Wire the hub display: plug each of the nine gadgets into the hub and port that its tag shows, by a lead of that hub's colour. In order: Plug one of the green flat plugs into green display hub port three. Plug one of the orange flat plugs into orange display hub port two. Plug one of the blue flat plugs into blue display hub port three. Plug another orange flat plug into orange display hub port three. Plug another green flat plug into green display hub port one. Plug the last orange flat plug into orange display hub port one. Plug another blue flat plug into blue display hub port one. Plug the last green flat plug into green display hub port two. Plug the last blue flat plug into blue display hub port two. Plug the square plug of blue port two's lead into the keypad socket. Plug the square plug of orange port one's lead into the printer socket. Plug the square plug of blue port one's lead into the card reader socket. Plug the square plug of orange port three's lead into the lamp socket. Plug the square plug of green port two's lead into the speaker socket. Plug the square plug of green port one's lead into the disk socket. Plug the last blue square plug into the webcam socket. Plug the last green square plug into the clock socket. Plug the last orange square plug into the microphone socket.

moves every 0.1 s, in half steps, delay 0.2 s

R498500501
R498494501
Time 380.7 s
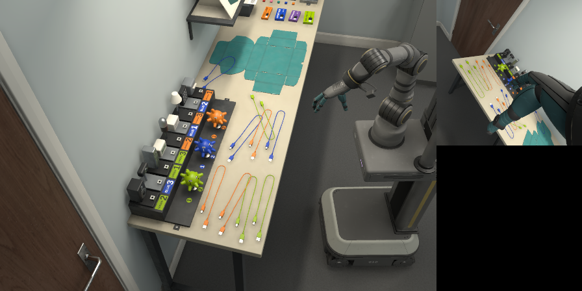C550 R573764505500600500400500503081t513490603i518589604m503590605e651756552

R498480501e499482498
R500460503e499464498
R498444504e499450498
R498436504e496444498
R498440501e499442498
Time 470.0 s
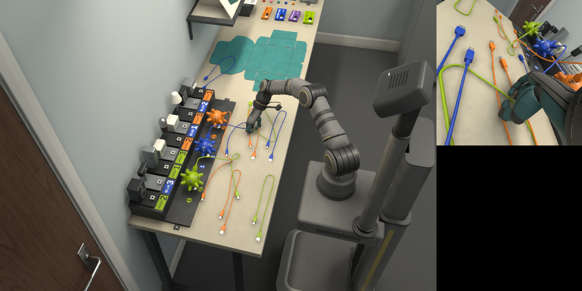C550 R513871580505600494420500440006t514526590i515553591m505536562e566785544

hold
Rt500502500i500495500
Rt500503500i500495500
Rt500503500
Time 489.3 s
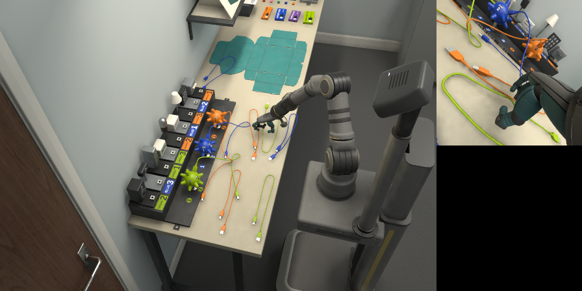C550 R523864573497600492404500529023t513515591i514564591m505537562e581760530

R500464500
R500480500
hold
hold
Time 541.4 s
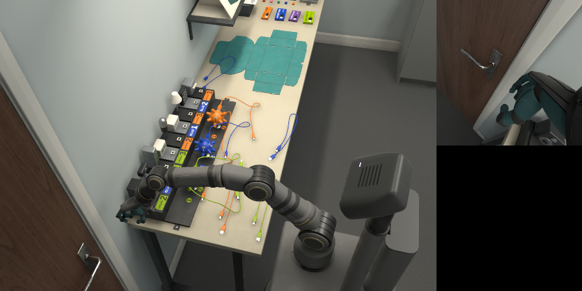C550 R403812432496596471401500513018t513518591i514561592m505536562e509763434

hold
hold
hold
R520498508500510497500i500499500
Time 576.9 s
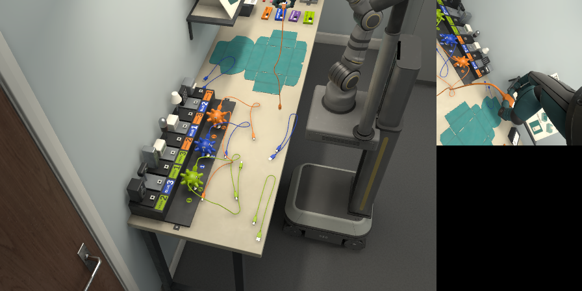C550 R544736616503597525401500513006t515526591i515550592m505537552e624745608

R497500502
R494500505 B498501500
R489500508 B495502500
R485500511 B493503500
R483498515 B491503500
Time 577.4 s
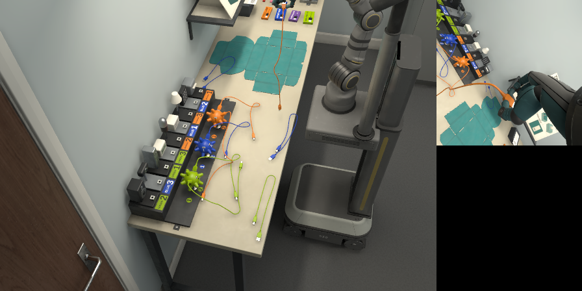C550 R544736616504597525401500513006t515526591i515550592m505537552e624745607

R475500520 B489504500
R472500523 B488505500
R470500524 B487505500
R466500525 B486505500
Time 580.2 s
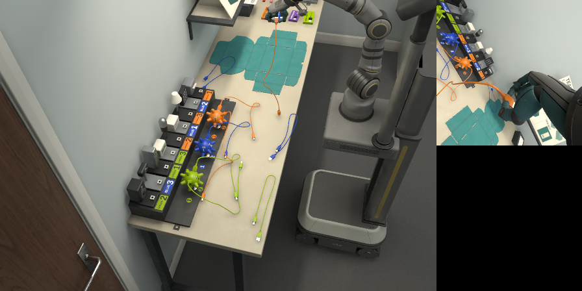C550 R536750611504597526401500513006t514525591i515550591m505538553e628743590

R441572456500494500500t500504499
R444570454
R445570451498494501500
R448570449498494501500
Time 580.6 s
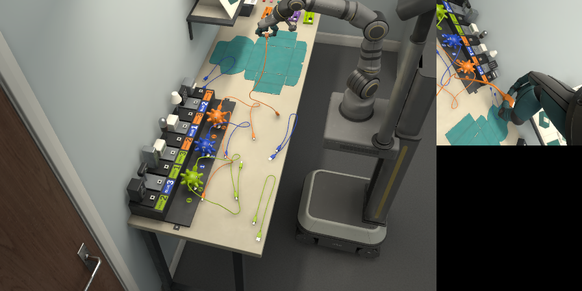C550 R526761605503597526401501511006t515525591i515550591m505538554e625743588

R450570445498494501500
R453570442500494500500
R455570441
R456570440500494500500
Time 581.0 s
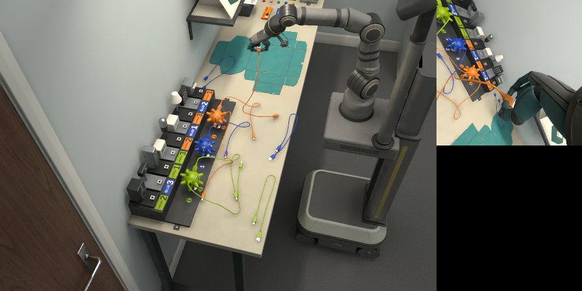C550 R518772596502597526400500508006t514525591i515550591m505538554e620743585

R456568440
R458568439498494501500
R457568437498494501500
R459568436498492501500
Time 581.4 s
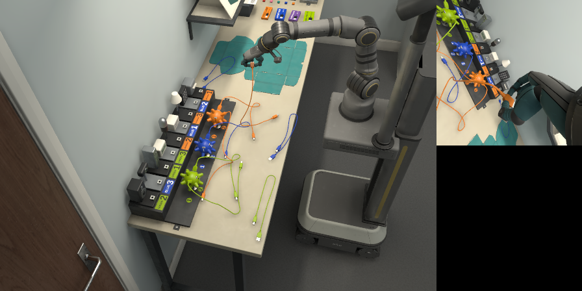C550 R511783587502597526400501505006t514525591i515550591m505538554e615743581

R459568436
R461568437498494501500
R460568438498494501500
R459570441496492501500
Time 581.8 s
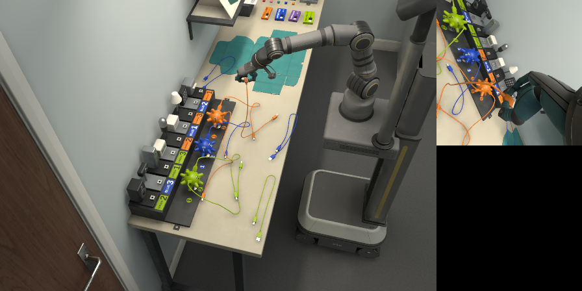C550 R504794577501597526400500502006t514525591i515550591m505538554e609745577

R459572443494492502500
R458574449491492501500
R459576453488492501500e453528470
R456580460483490500500
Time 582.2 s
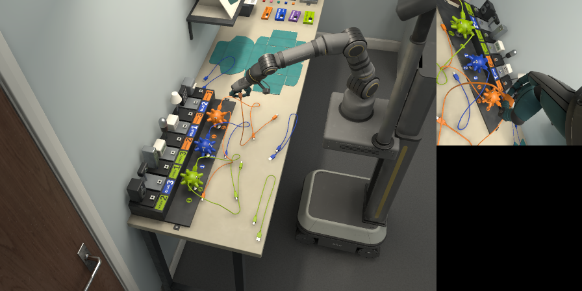C550 R498805567500597524400500498006t514525591i515550591m505538554e602748572

R455582466481490501500
R454584477478490501500t501505498
R452584485478490501500i501495497
R447582499481492501500t501506498m500500499
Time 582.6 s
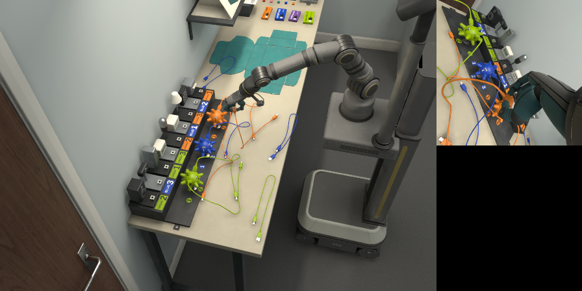C550 R491818560499599516400500493006t514525591i515550591m505538554e594752568

R442578512484494502500t501507497i501494496
R438570530t501508497i501493496
R437562546494498502500
R438558555
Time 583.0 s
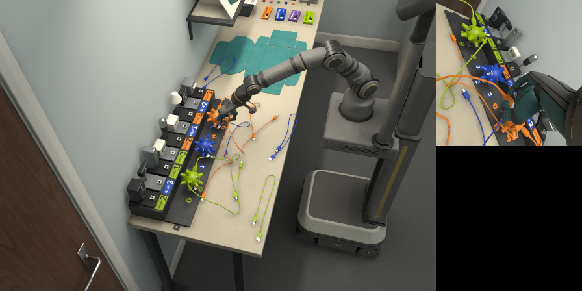C550 R482831559498600506401499489006t515526591i516550591m505538553e585758570

R442556560t501506498i501495498
R453548551t500504499i500497499
R465536540
R480520527m500500501
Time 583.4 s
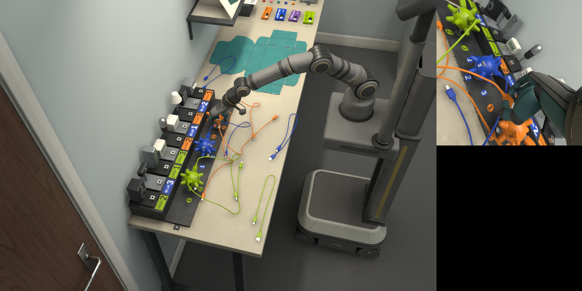C550 R473840567497600504401498488006t515526591i515550591m505537553e575767574

R491510514i501496498
hold
hold
hold
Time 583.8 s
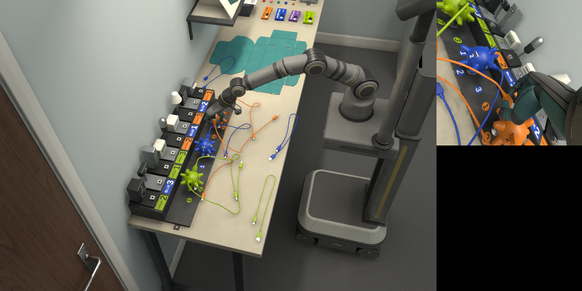C550 R469844571497600504401498488006t515525591i515550591m505537554e571772577

hold
hold
R503498500
hold
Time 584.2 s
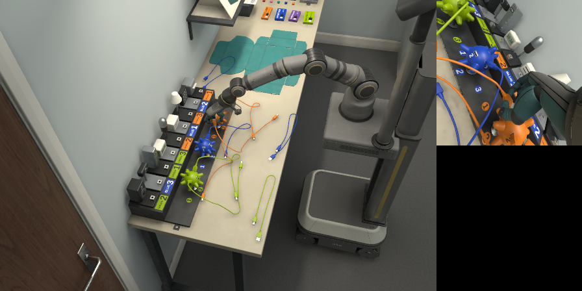C550 R469844571497600504401498488006t515525591i515550591m505538554e571772577

hold
R501498502
hold
hold
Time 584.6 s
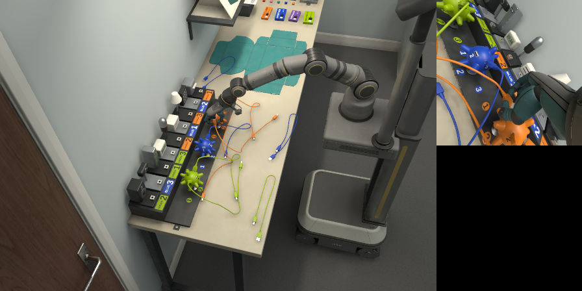C550 R470844571497600504401498488006t515525591i515550591m505538554e571772577

R504508509518498504500
R506516518533498508500
R507516520533498508500
R505510516524498505500
R502506513
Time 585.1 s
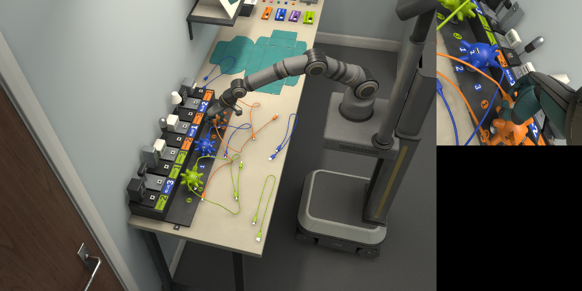C550 R470845572496599511401497487006t515525591i515550591m505538554e571772575

R503506510
hold
R504504505498502501500
R504502505490508500500
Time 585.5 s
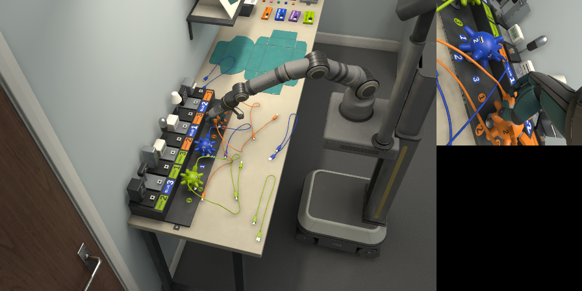C550 R470847574493598521401496486006t515525591i515550591m505538554e572772572

R505502504481516501500
R504498505470520502500
R502496506462522503500
R500494507458522503500
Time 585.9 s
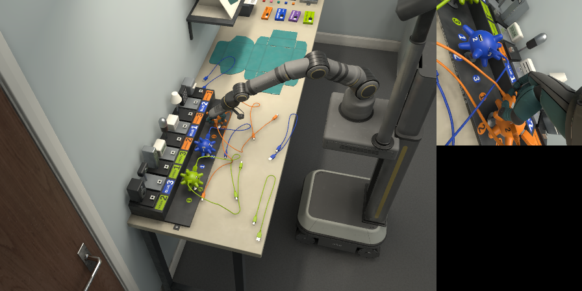C550 R471847575494598518401495490006t515525591i515550591m505538554e572772572

R500494507458520503500t501504498
R500494507458518503500t501505498i500495498
R501494509461514504500t502506497i501494497m500500499
R501494509462512503500t502507497
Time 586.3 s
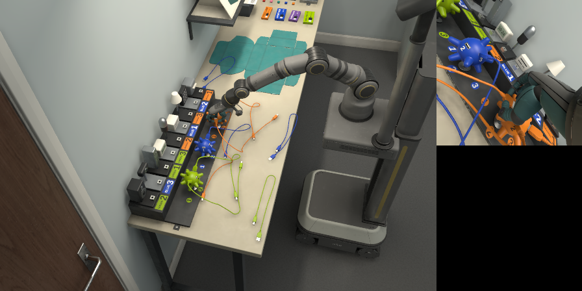C550 R471847575493600498400493503006t514526591i515550592m505538554e572770578

R501494509465510503500i502492496
R500492507465512503500t501508497
R500494507468512504500i501491495
R499494508469508498500
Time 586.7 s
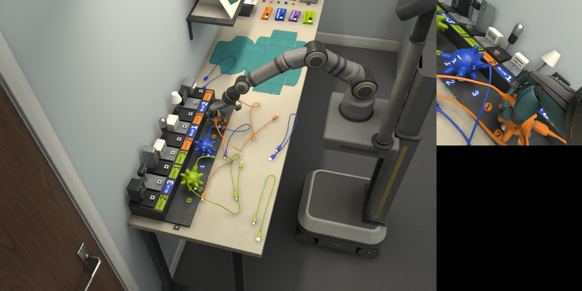C550 R471846575490597478401493511006t515526590i516551592m505538553e572769586

R499496508471504494500
R499496508473500490500
R499498508476500490500
R499498508481500494500
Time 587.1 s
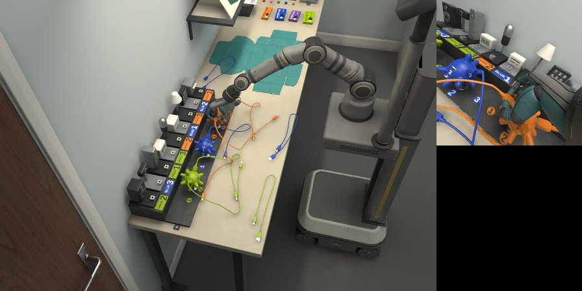C550 R470845575489592463402495517005t515526591i515551592m505537553e573770593

R499498508486502498500
R500498507492500503500
R500498507501496504500
R500498507505492506500
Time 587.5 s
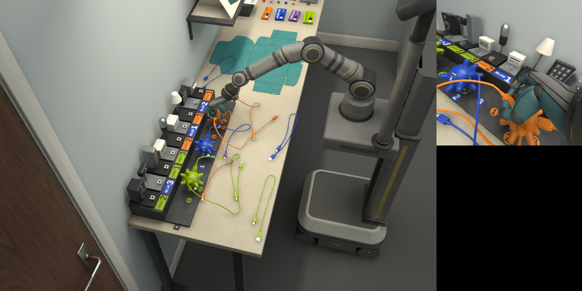C550 R470844576492588452402501518006t515526591i515551592m505537553e572773597

R500498507508490504500
hold
R501498504504496502500
hold
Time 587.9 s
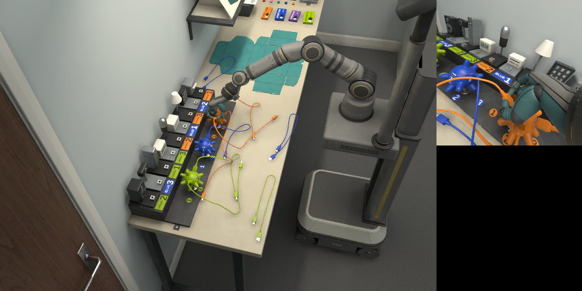C550 R470844576491588453401498515006t515526591i515550592m505537553e572773599

hold
hold
R501502504501496502500t500510496i502490494
R502504503501492504500t502518490i504483488m500500501
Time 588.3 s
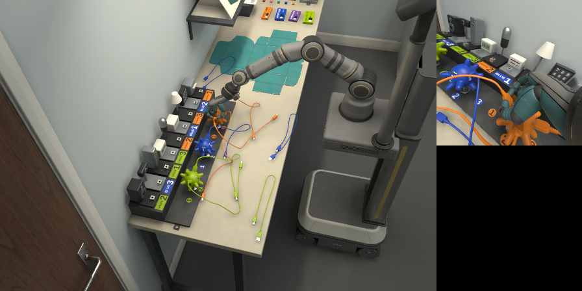C550 R470844576491588454401497513006t516526591i515550592m505537553e572773599

R504506505502488506500t503525484i506477482
R504508509500486507500t503526483i506477481m500501500
R505510511500484507500m500500499
R505510514501484509500
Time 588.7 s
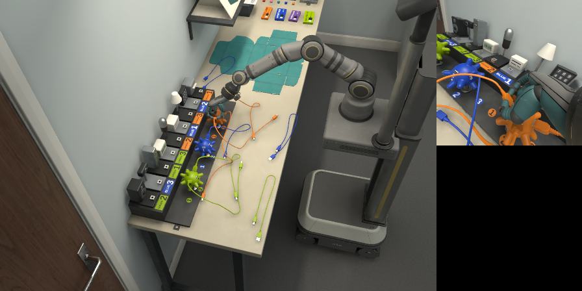C550 R470844576491589455401494509005t516526591i515550591m505538554e572774600

R507512512502486506500
R506512515501490504500
R506514515
R503512515
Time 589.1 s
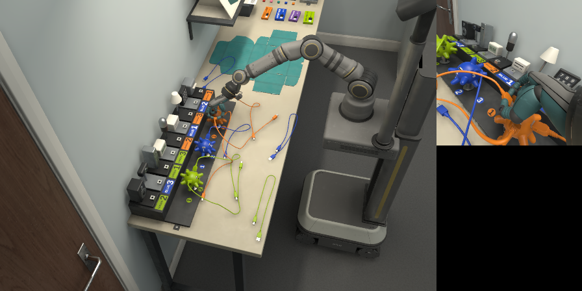C550 R470845577491589454400490501005t518527591i515551591m505538553e572776605

hold
Rt499523484
hold
hold
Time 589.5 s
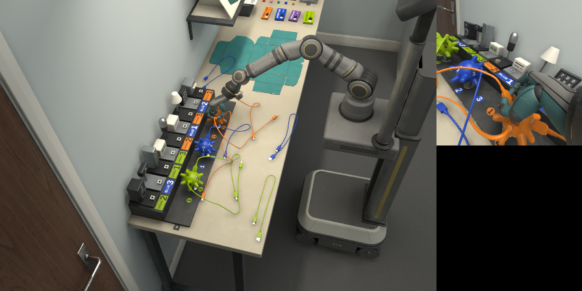C550 R470845578491588454401489499003t520529590i515551592m505538553e572777606

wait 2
R503506508502500499500t497522485i506476480
R504506509503500498500
R505508511
R505510514
R503512515
R502512516
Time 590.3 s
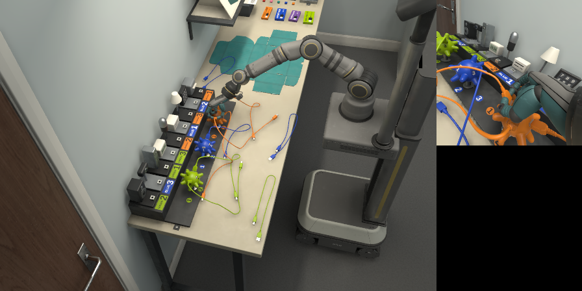C550 R470846578491589455401489499003t519529590i515551592m505538553e572777606

R501512514
Rt500523483i506476482
R502512513
hold
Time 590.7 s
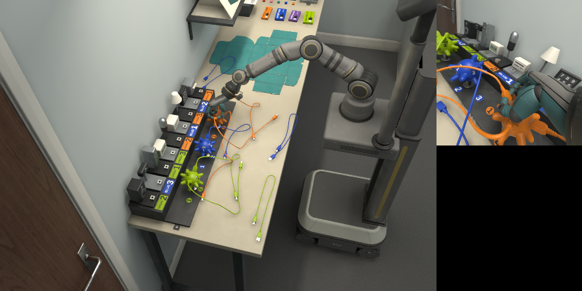C550 R470846578491589456401489498003t519529590i515551592m505538553e572777606

R504510512
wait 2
R503506508499506496500t497521486i505477483
R502502503498510494500t497517489i505480486m500500499
R502498499498512494500t496513492i504483490
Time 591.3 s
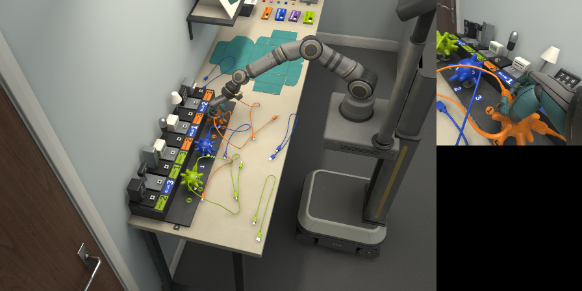C550 R470846578491589456401489499002t521530590i515551592m505538553e572777606

R500496497498512494500t495509495i502487493
R500496497t495508496i502489494
R500498497t497506497i502492496
R502498499t500503499i500497499
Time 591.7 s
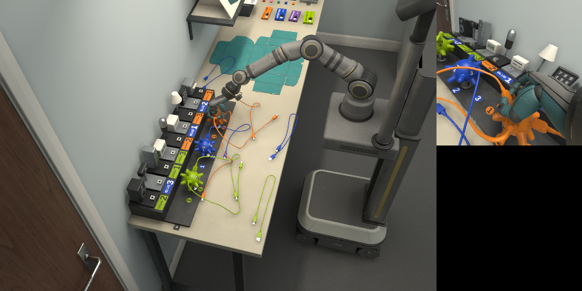C550 R470846578491589456400491504003t519529590i515551592m505538552e572775604

R502498499t502500499i500501500
R500498497t502500499
R500496497t501499500i500502500
Rt501498500i500502500
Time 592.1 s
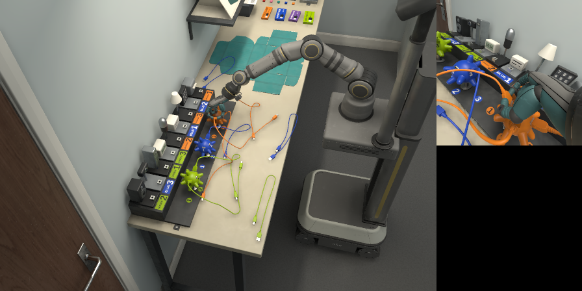C550 R470845578491589456400492506005t519527591i515552592m505538552e572775603

Rt500496500i499504500
hold
Rt498498500i500502499m500499504
Rt496499500i500500499m500498506
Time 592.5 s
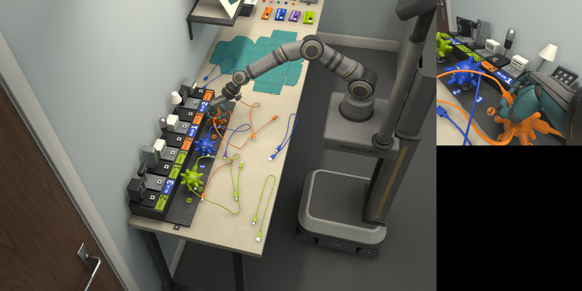C550 R470845577491589456400493506009t520525590i515555592m505538552e572775602

Rm500498506
R500500500502502499500t497500500m500500505
R500496493511504495500m500501504
R498490487521508492500m500501503
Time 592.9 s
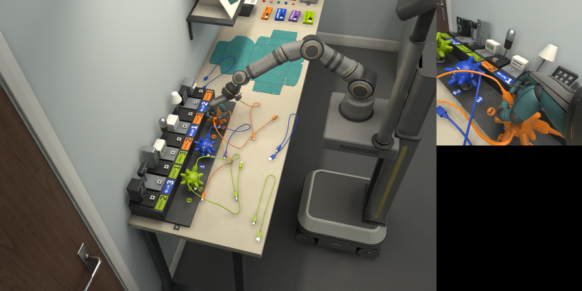C550 R470845577491589456400493506011t517523590i514556591m505536557e572774602

R497484482531510488500t499500500
R499482481532512486500m500500501
R498482487525510490500m500500501
hold
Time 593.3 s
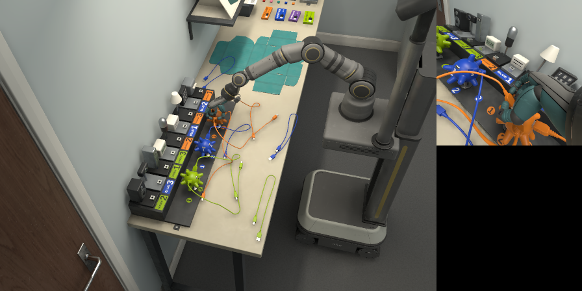C550 R470845576493593463400496508011t515523590i514556591m505536561e572772595

hold
Rt500502500i500497500
Rt500505500i500495500
hold
